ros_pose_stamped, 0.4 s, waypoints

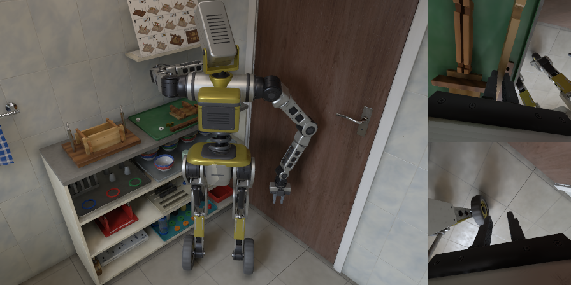R 81 -330 466, 0 0 -100, 0 -100 0, 30. L 441 85 920, 0 0 -100, -74 -67 0, 11. Base. Camera -1281 -67 1743, 83 6 -55, 7 -100 0
right_pose: {position: {x: 0.0813, y: -0.3299, z: 0.4657}, orientation: {x: 1.000, y: 0.000, z: 0.001, w: 0.000}}
right_gripper: {position: 0.0301}
left_pose: {position: {x: 0.4413, y: 0.0846, z: 0.9203}, orientation: {x: 0.914, y: -0.406, z: -0.001, w: 0.001}}
left_gripper: {position: 0.0109}
base: {forward: 0.0000, left: 0.0000, turn_left: 0.000}

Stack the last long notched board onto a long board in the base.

right_pose: {position: {x: 0.0813, y: -0.3297, z: 0.4657}, orientation: {x: 1.000, y: 0.000, z: 0.001, w: 0.000}}
left_pose: {position: {x: 0.4415, y: 0.0844, z: 0.9202}, orientation: {x: 0.914, y: -0.406, z: -0.001, w: 0.001}}
left_gripper: {position: 0.0002}
base: {forward: 0.0000, left: 0.0000, turn_left: 0.019}
